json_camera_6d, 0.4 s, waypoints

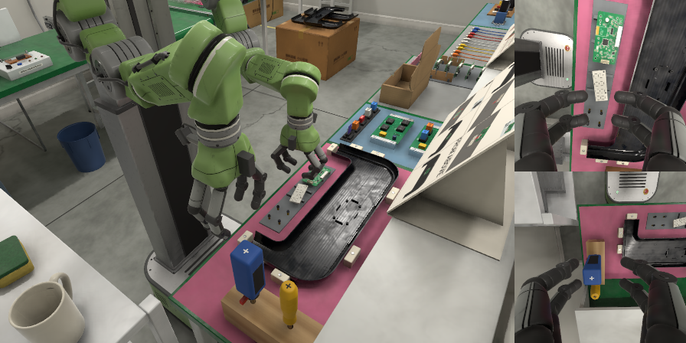R -41 66 582, 7 77 64, 60 -54 59, 60, tips 18 -38 147, 18 38 147, -18 38 147, -18 -38 147. L 110 1 937, 6 77 64, 86 29 -43, 33, tips 18 25 130, 18 -24 130, -18 -24 130, -18 24 130. Base. Camera 1477, -7 -77 -64
{"right": {"position": [-0.041, 0.066, 0.582], "rotation": [-0.796, -0.346, 0.497, 0.602, -0.541, 0.588], "gripper": 0.060, "thumb": [0.018, -0.038, 0.147], "index": [0.018, 0.038, 0.147], "middle": [-0.018, 0.038, 0.147], "ring": [-0.018, -0.038, 0.147]}, "left": {"position": [0.110, 0.001, 0.937], "rotation": [0.513, -0.576, 0.637, 0.856, 0.288, -0.429], "gripper": 0.033, "thumb": [0.018, 0.025, 0.130], "index": [0.018, -0.024, 0.130], "middle": [-0.018, -0.024, 0.130], "ring": [-0.018, 0.024, 0.130]}, "base": [0.000, 0.000, 0.000]}

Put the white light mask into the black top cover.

{"right": {"position": [-0.041, 0.066, 0.582], "rotation": [-0.796, -0.346, 0.497, 0.602, -0.541, 0.587], "gripper": 0.060, "thumb": [0.018, -0.038, 0.147], "index": [0.018, 0.038, 0.147], "middle": [-0.018, 0.038, 0.147], "ring": [-0.018, -0.038, 0.147]}, "left": {"position": [0.115, 0.043, 0.971], "rotation": [0.405, -0.607, 0.684, 0.912, 0.214, -0.350], "gripper": 0.033, "thumb": [0.018, 0.025, 0.131], "index": [0.018, -0.025, 0.131], "middle": [-0.018, -0.025, 0.131], "ring": [-0.018, 0.025, 0.131]}, "base": [0.000, 0.000, 0.000]}
